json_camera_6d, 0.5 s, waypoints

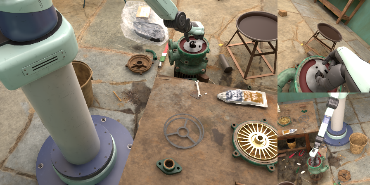R 271 -273 1308, 10 44 89, 91 -40 9, 22, tips 15 21 124, 15 73 126, 6 44 74, -10 40 66, -21 39 60. Camera 1187, -6 -64 -77
{"arm": {"position": [0.271, -0.273, 1.308], "rotation": [-0.394, -0.806, 0.442, 0.913, -0.397, 0.092], "gripper": 0.022, "thumb": [0.015, 0.021, 0.124], "index": [0.015, 0.073, 0.126], "middle": [0.006, 0.044, 0.074], "ring": [-0.010, 0.040, 0.066], "little": [-0.021, 0.039, 0.060]}}

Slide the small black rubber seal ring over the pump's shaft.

{"arm": {"position": [0.271, -0.255, 1.328], "rotation": [-0.383, -0.809, 0.446, 0.919, -0.380, 0.102], "gripper": 0.022, "thumb": [0.015, 0.021, 0.125], "index": [0.015, 0.073, 0.125], "middle": [0.007, 0.044, 0.074], "ring": [-0.010, 0.040, 0.066], "little": [-0.021, 0.039, 0.060]}}
